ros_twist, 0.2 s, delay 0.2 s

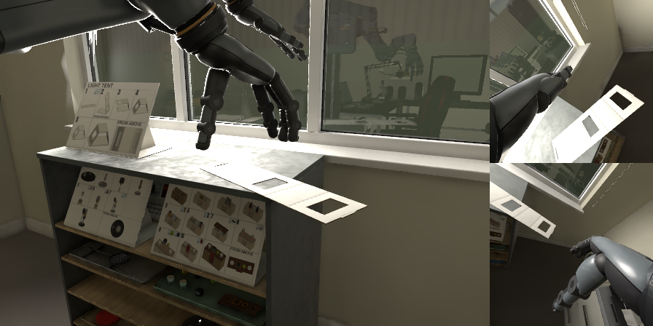R 363 -405 1092, 0 0 -100, 100 0 0, 96, tips 17 -12 122, 29 105 124, 6 107 125, -18 106 121. L 594 -109 1177, 0 0 -100, -100 0 0, 27, tips 59 -103 74, 33 -140 100, 6 -152 102, -22 -144 97. Base. Camera 130 -829 1192, 46 84 -28, 87 -49 -2

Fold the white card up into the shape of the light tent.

right_twist: {linear: {x: 0.099, y: 0.021, z: -0.023}, angular: {x: 0.03, y: -0.38, z: 0.00}}
right_gripper: {position: 0.066}
right_thumb: {thumb_x: 0.000, thumb_y: 0.035, thumb_z: 0.002}
right_index: {index_x: -0.004, index_y: -0.041, index_z: 0.000}
right_middle: {middle_x: 0.000, middle_y: -0.034, middle_z: 0.000}
right_ring: {ring_x: 0.003, ring_y: -0.030, ring_z: 0.000}
left_twist: {linear: {x: -0.015, y: 0.037, z: -0.035}, angular: {x: -0.90, y: 0.56, z: 0.86}}
left_gripper: {position: 0.027}
left_thumb: {thumb_x: 0.011, thumb_y: 0.003, thumb_z: 0.000}
left_index: {index_x: 0.000, index_y: 0.000, index_z: 0.000}
left_middle: {middle_x: 0.000, middle_y: 0.000, middle_z: 0.000}
left_ring: {ring_x: 0.000, ring_y: 0.000, ring_z: 0.000}
cmd_vel: {linear: {x: 0.000, y: 0.000}, angular: {z: 0.00}}
